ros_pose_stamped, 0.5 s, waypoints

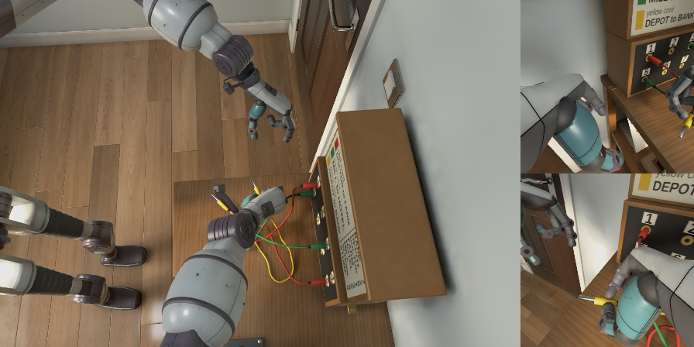R 660 138 42, -18 43 -89, 94 33 -2, 0, tips 24 41 133, 28 68 135, 9 56 79. L 684 310 74, -3 -46 -89, -100 7 0, 47, tips 22 -12 153, 21 -104 154, 9 -54 93. Base. Camera 649 -205 1078, 1 37 -93, 100 3 2
right_pose: {position: {x: 0.6596, y: 0.1375, z: 0.0417}, orientation: {x: -0.563, y: -0.791, z: -0.128, w: 0.202}}
right_gripper: {position: 0.0002}
right_thumb: {thumb_x: 0.0241, thumb_y: 0.0413, thumb_z: 0.1330}
right_index: {index_x: 0.0279, index_y: 0.0682, index_z: 0.1351}
right_middle: {middle_x: 0.0089, middle_y: 0.0556, middle_z: 0.0790}
left_pose: {position: {x: 0.6842, y: 0.3097, z: 0.0738}, orientation: {x: 0.663, y: -0.710, z: 0.160, w: 0.174}}
left_gripper: {position: 0.0467}
left_thumb: {thumb_x: 0.0216, thumb_y: -0.0117, thumb_z: 0.1526}
left_index: {index_x: 0.0212, index_y: -0.1038, index_z: 0.1537}
left_middle: {middle_x: 0.0086, middle_y: -0.0539, middle_z: 0.0928}
base: {forward: 0.0000, left: 0.0000, turn_left: 0.000}

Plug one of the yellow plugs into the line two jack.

right_pose: {position: {x: 0.6572, y: 0.1225, z: 0.0715}, orientation: {x: -0.706, y: -0.668, z: -0.157, w: 0.177}}
right_gripper: {position: 0.0001}
right_thumb: {thumb_x: 0.0262, thumb_y: 0.0568, thumb_z: 0.1260}
right_index: {index_x: 0.0301, index_y: 0.0537, index_z: 0.1271}
right_middle: {middle_x: 0.0089, middle_y: 0.0560, middle_z: 0.0787}
left_pose: {position: {x: 0.6842, y: 0.3096, z: 0.0728}, orientation: {x: 0.663, y: -0.710, z: 0.160, w: 0.174}}
left_gripper: {position: 0.0460}
left_thumb: {thumb_x: 0.0217, thumb_y: -0.0117, thumb_z: 0.1526}
left_index: {index_x: 0.0221, index_y: -0.1032, index_z: 0.1540}
left_middle: {middle_x: 0.0086, middle_y: -0.0545, middle_z: 0.0922}
base: {forward: -0.0001, left: 0.0006, turn_left: 0.000}
